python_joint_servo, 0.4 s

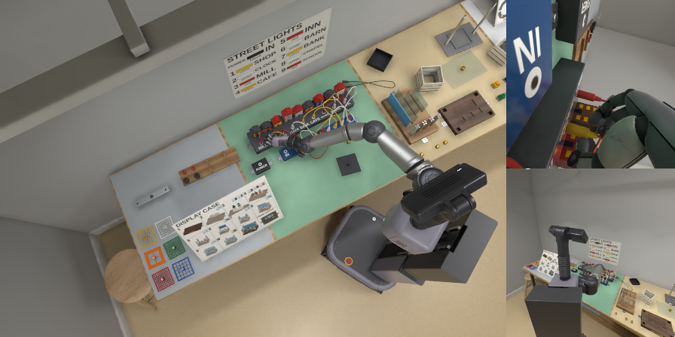R joints 85 23 59 65 -12 29 -111, 729 -83 62, 75 -35 -56, 55 80 25, 12, tips 15 22 90, 14 57 91, 5 36 61, -8 33 57. Torso joints 758. Base. Camera 331 388 1687, 22 -17 -96, -82 -56 -9
arm.servo_j([1.491, 0.402, 1.029, 1.133, -0.216, 0.507, -1.935])
arm.gripper.move(0.012)
arm.move_thumb(0.015, 0.022, 0.090)
arm.move_index(0.014, 0.057, 0.091)
arm.move_middle(0.005, 0.036, 0.061)
arm.move_ring(-0.008, 0.033, 0.057)
torso.move(0.758)
base.move(0.000, 0.000, 0.000)

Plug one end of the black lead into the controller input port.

arm.servo_j([1.736, 0.472, 0.940, 1.424, 0.152, 0.492, -2.067])
arm.gripper.move(0.011)
arm.move_thumb(0.014, 0.023, 0.090)
arm.move_index(0.014, 0.056, 0.091)
arm.move_middle(0.005, 0.036, 0.063)
arm.move_ring(-0.008, 0.033, 0.056)
